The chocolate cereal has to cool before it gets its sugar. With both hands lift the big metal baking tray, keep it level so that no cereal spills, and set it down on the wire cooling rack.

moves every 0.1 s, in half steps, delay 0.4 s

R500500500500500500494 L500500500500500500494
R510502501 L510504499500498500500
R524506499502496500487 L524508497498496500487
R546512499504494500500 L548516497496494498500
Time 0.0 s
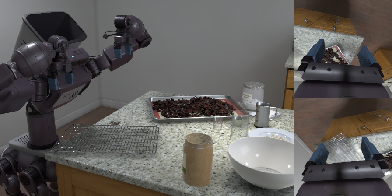C518 R399602604500600499546501589094e338592555 L461589707500600500545500589094e487576784

R566516500506490498494 L568522496494492498481
R584520499506488498500 L589528493492488496500
R596524499508486498493 L603534492490486495493
R604526498508486498500 L609536490488486495500
R606524498508486496494e590520499 L611536490490486495494e499526518
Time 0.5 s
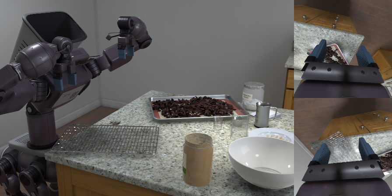C518 R405604604500600501544499590075e343592554 L467591707501600498543501590077e487578785

R606524498506486496500e586520503 L611534490490484495500e499520512
R604524498506486496493e586522507 L611534490490484495493e504518506
R604526500508486496500e584524511 L611536492488484493500e506520502
R606526498508486498494 L613538490490486493494e508520496
R606524498506486498500 L613536490490486493500
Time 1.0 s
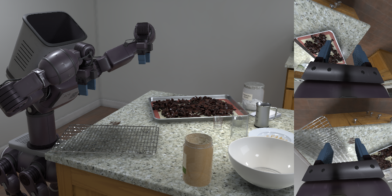C518 R427609604500600507534493594062e364597552 L491598705504600491533507594062e488585790

R606524498506486498493 L611534490490486495493
R606526500506486496500 L613536490488484495500
R606526498508486496494e570502530 L613538488488484495494
R604524498506486498500e570494534 L613536490488484493500e516514471
R604520496506486498493e574498540 L611532490490486493493e518512467
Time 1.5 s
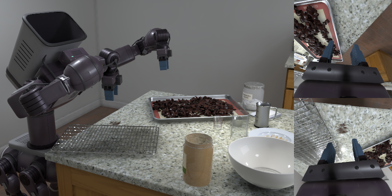C518 R456616603500599514521486597043e386603556 L521608703510598483520515597043e490590789

R606522498506486498500 L613532490490484493500e518512461
R606524496506486498500 L613538488490484495500
R606522498506484498500 L613536490488484495500
R604522500506484498500 L611534490488486493500
R600522498504486498500 L607534490490486493500
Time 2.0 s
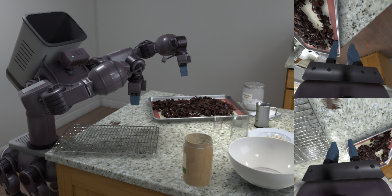C518 R483622603499598521508479598029e405605564 L549617701516596476508523597029e494594783

R590522497504488498500 L597530489492486496500
R572514498502492498500 L577522492492488496500
R552508499502494498500 L556514493492492496500
R532504498502496498500 L534508496
R514500497 L516504495
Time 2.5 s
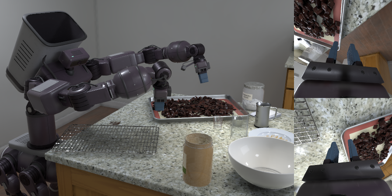C518 R508628602495597526496474597029e426607581 L576627699523593471496530595029e500600769

hold
hold
hold
R500508502 L500506496500498500500
R500518502 L502516492
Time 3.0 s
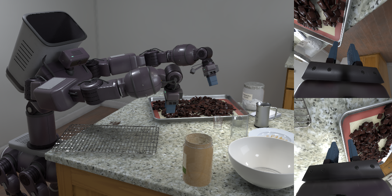C518 R518630602495596528492472596029e437606595 L587630699526592469492534594029e502603759

R502534504498502500500 L505530486e503506490
R502544508 L507540484
R501548512 L505544482
R499546512 L505544484
R499540510500500498500e493518488 L505538486
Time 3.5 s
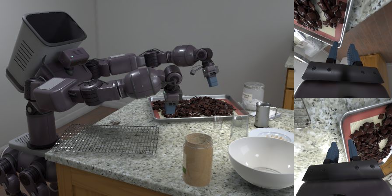C518 R518632602495596527492472596029e436607595 L587632697526591469491534594029e503604758

R498534508 L505532488
R498524506 L504524492
R500518506 L502516494
L502510496
R500504502
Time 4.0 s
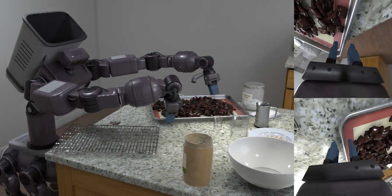C518 R518644605496596526492473596029e435613592 L588642694526592469491534594029e503608755

hold
R500504500500500502471 L500500502500500500471
L500500500
hold
hold
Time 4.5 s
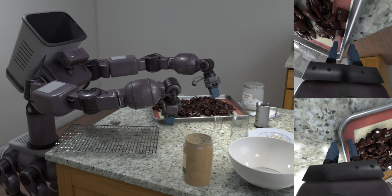C518 R518646605497596526492473596029e434615591 L589645692526591469492534594029e504610753

R500502502
hold
hold
hold
hold
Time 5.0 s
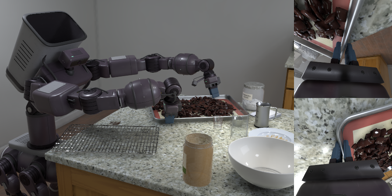C518 R518646606496596527492473596008e435615591 L589645692526591469492534594008e504610753

hold
R492504500 L492500506
R484504505498500500500 L483500511
R473504513 L469500520500498500500
R463502518496498502500 L456500530
R452500525496498502500 L442500539502498500500e483484587
R442500527496498502500 L432498542502498502500e477482591
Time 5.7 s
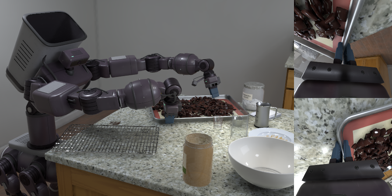C518 R518646606496596528492472596008e434615591 L589645692526591469491534594007e504610754

R427498520498498502500 L418496533e471480590
R415494509e441500441 L409490521500500502500
R407484483e430490436 L404480491
R406472457 L410466461
R409460441498504502500 L419456439500504502500
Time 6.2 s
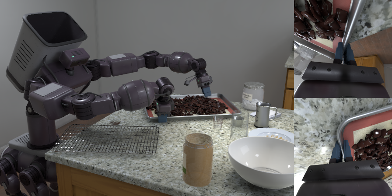C518 R509647611496596527490472596008e427618581 L577645699528591470489534593007e501607772

R414458435496506502500 L426454432500506502500
R418456433496506502500 L432454428500506502500
R420454429496506502500 L434454424498506500500e510480461
R420456425496506502500e416470463 L434454422498506500500e511478455
R422462423496506502500e414468467 L437458418500506500500e511480447
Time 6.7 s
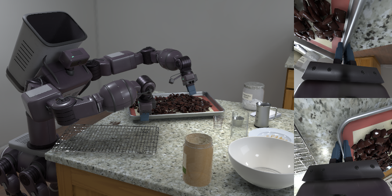C518 R489644608496596528489472595008e410617566 L558642696528591471488534593007e497603782

R422472419496506502500 L437468414500508502500e511484439
R423482417496508502500 L439480410
R423490415 L439488408500508500500
R425494414496508502500 L441490407500508500500
R427494412498508502500 L443492407498508500500e507496418
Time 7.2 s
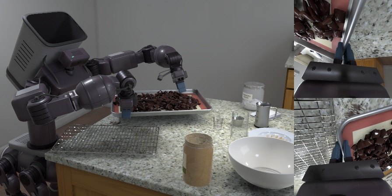C518 R470634592497596528492472596008e389612556 L541632677527591469491534594007e499599771

R429496412496508502500 L445494405498508500500e501490416
R429496412496508502500 L447492405500508500500
R431494410496508502500 L449490403500508500500
R433494408496508502500 L449492403
R437498408496508502500 L456496401498508500500e483496407
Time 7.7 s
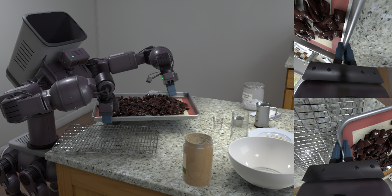C518 R451631573498596528496472596008e367608551 L527630654525592469496533594007e502598752

R437496408496508502500 L458492401498508500500e477492405
R439494408494508502500 L458488399500508500500e471496404
R441496407494508502500 L458490399500506500500e466500400
R445500405496508504500 L464496400500506500500e459502402
R449506409496508502500 L467502404498506500500e457504407
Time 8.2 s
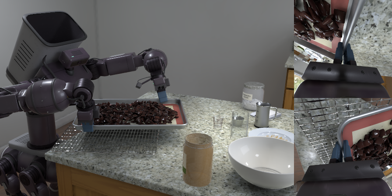C518 R434631549499596529501471596008e351604551 L513630627523592467500534594007e500597729

R454516419 L471510412498506500500e455510415
R464530432494506502500 L478526429500506500500
R475536447496506504500 L487534447
R482536465 L492534467
R489530479 L497526484
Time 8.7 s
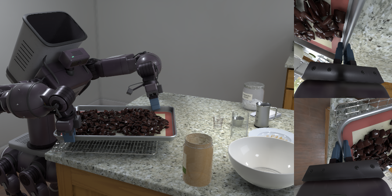C518 R420631527501596529505471596008e344601552 L503630602522592466504534594007e491597704

R493522490 L500516494
R494514494 L500510500498502498500
hold
hold
hold
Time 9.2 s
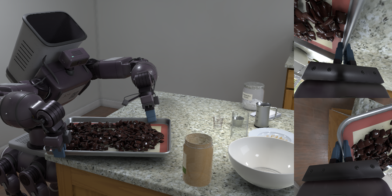C518 R415640516501596529507471595008e344603552 L499639589520592466506533594007e484603692

hold
hold
R498504496496504502512 L504498502502502498513
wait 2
L504498502500502498500
hold
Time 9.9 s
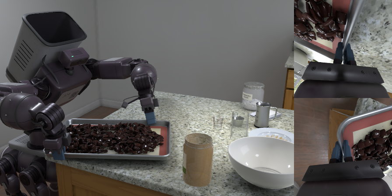C518 R415642516501596529507471596008e344603552 L499641589521591465506534594007e484604691

hold
R500496500498500500518 L498494502500500500517
R500486496 L498486504500500500500
R500472494 L497472510
R496448492 L495448520
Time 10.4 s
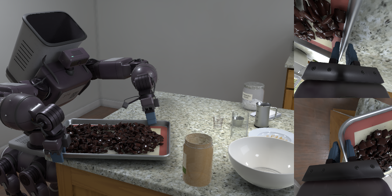C518 R414642515500596528509472596020e344603552 L499641589521592466507534594020e484604692

R492428492 L492430532e512456529
R480414503 L490416543e514446539
R467412518 L487412551e515448547
R460414526 L487416553e513452545
R464426526 L487426547
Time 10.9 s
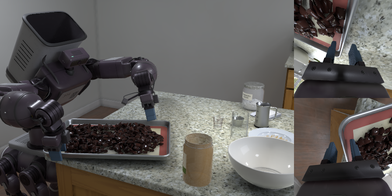C518 R414639515500596527509473596038e344603552 L499638590521591465507534594037e485602694

R477454517 L494456532
R487476509 L497476516
R494488504 L498488508
R496488504 L498488506
R496488504 L498488506
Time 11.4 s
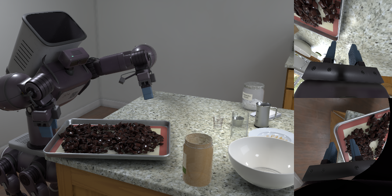C518 R407616518501596526509474596038e340598554 L496615603521591465507534594037e489589704

R498490504 L498490504
hold
R500500500
hold
hold
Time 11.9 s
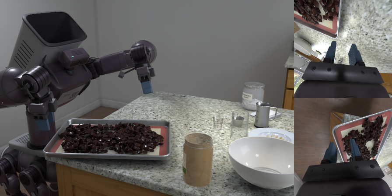C518 R405612520500596527509473596038e338597554 L495611606521591465507534594037e489587707

hold
hold
Re498496502
hold
R498500500
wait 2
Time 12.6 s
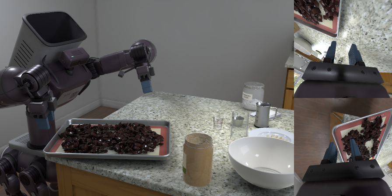C518 R404611520500596527509473596038e338597554 L495610606521591465507534594037e489587707

hold
hold
hold
hold
hold
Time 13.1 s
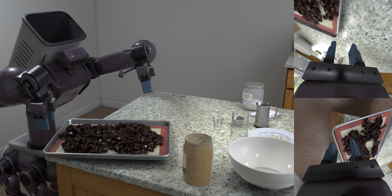C518 R404612520500596527509473596038e338596554 L495611606521592465507534594037e489587707

hold
hold
hold
hold
hold
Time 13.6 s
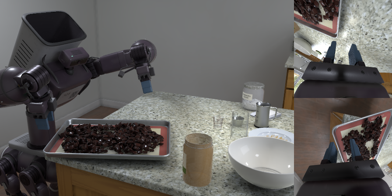C518 R404612520500596527509473596038e338596554 L495611606521591465507534594037e489587707

hold
hold
hold
hold
hold
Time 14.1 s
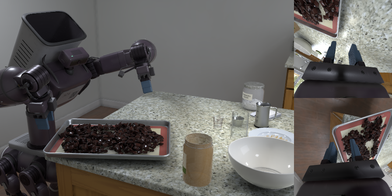C518 R404612520500596527509473596038e338596554 L495610606521591465507534594037e489587707

hold
hold
hold
hold
hold
